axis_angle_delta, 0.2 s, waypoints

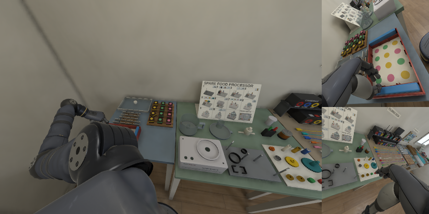R 541 -155 352, 0 0 -100, 100 0 0, 96, tips 15 -12 123, 21 106 124, 4 106 125, -13 107 122, -28 104 102. L 44 661 86, 0 0 -100, -91 42 0, 11, tips 15 -34 124, 23 -60 124, 6 -60 124, -10 -40 65, -22 -39 59. Base. Head 54 41. Camera 99 68 660, 44 61 -66, 81 -59 0

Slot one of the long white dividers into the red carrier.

right position: 0.0 0.0 0.0; thumb: 0.0 0.0 0.0
left position: 3.0 0.0 0.5; rotation: 0.01 -0.05 1.00 9.0; gripper: 1.4; thumb: 0.0 0.2 0.1; index: 0.0 -0.1 0.1; middle: 0.0 -0.1 0.1; ring: 0.0 0.0 0.1; little: 0.0 0.0 0.0
base: 0.0 0.0 0.0
head: -0.1 0.0
